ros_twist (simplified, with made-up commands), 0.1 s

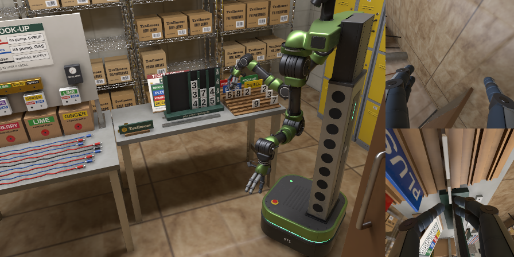R 684 -133 881, 21 39 -90, -83 55 5, 18, tips 0 -18 145, 12 17 147, -12 17 147. L 86 562 694, 1 59 -81, -2 -81 -59, 126, tips 0 75 145, 12 -74 147, -12 -74 147. Base. Camera -478 1674 1760, 56 -66 -49, -78 -62 -6

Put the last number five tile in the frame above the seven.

right_twist: {linear: {x: 0.000, y: 0.000, z: 0.000}, angular: {x: 0.00, y: 0.00, z: 0.00}}
right_gripper: {position: 0.018}
right_thumb: {thumb_x: 0.000, thumb_y: 0.000, thumb_z: 0.000}
right_index: {index_x: 0.000, index_y: 0.000, index_z: 0.000}
right_middle: {middle_x: 0.000, middle_y: 0.000, middle_z: 0.000}
left_twist: {linear: {x: 0.000, y: 0.000, z: 0.000}, angular: {x: 0.00, y: 0.00, z: 0.00}}
left_gripper: {position: 0.126}
left_thumb: {thumb_x: 0.000, thumb_y: 0.000, thumb_z: 0.000}
left_index: {index_x: 0.000, index_y: 0.000, index_z: 0.000}
left_middle: {middle_x: 0.000, middle_y: 0.000, middle_z: 0.000}
cmd_vel: {linear: {x: 0.000, y: 0.000}, angular: {z: 0.00}}
